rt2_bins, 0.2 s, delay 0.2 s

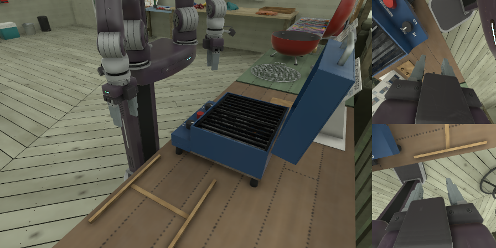R 199 -397 216, 0 1 -100, 0 -100 -1, 60. L 270 75 257, 0 0 -100, -74 67 0, 43. Base. Camera 674 -804 594, -43 70 -56, 85 52 0

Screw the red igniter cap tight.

1 128 128 128 128 128 128 91 128 128 128 128 128 128 139 128 128 128
